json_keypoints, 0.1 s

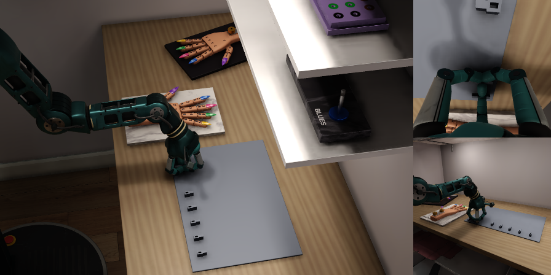R 538 -35 3, -1 1 -100, -91 42 1, 3, tips 0 -6 135, 5 3 135, -16 9 136. Base. Camera 401 -1238 1389, 12 69 -72, 99 -17 0
{"arm": {"points": [539.4, -35.4, 122.9, 549.1, -39.5, 2.8, 527.8, -29.8, 3.0], "thumb": [0.0, -5.6, 135.3], "index": [5.3, 3.1, 135.5], "middle": [-15.8, 9.1, 135.6]}, "base": [0.0, 0.0, 0.000]}

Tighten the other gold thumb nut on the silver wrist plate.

{"arm": {"points": [567.9, -37.8, 120.8, 585.3, -45.0, 0.7, 550.4, -29.0, 0.9], "thumb": [0.0, 14.9, 115.2], "index": [-20.4, -11.5, 102.9], "middle": [12.6, -7.1, 107.4]}}
